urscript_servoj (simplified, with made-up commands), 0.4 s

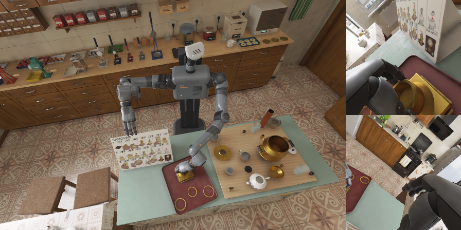R joints -4 90 36 123 89 -74 24, 504 -369 426, 17 3 -98, 97 18 18, 96, tips 17 -13 122, 29 106 123, 6 107 125, -18 107 121. L joints 61 13 -45 57 73 -65 -40, 659 -69 76, 1 1 -100, -19 98 1, 60, tips 17 -10 124, 27 -85 125, 6 -87 125, -14 -43 56. Torso joints 608. Base. Camera 1032 -49 1238, -60 -8 -80, -3 100 -8
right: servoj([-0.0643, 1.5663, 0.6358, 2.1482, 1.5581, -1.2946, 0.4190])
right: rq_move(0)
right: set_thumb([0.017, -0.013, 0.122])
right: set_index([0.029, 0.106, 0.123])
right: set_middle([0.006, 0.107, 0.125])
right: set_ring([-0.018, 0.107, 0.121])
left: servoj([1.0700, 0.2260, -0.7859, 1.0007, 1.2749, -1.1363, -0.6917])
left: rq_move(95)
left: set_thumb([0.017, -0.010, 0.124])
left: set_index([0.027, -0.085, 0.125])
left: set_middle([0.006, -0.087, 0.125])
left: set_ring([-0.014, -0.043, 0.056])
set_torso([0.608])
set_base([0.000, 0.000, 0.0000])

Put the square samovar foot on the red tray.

right: servoj([-0.0658, 1.5624, 0.6396, 2.1511, 1.5565, -1.2974, 0.4191])
right: set_index([0.029, 0.106, 0.124])
left: servoj([1.0591, 0.2323, -0.7911, 1.0238, 1.2604, -1.1278, -0.6821])
left: rq_move(134)
left: set_thumb([0.019, -0.040, 0.119])
left: set_index([0.026, -0.071, 0.124])
left: set_middle([0.006, -0.071, 0.122])
left: set_ring([-0.013, -0.043, 0.056])
set_base([0.000, 0.000, 0.0002])
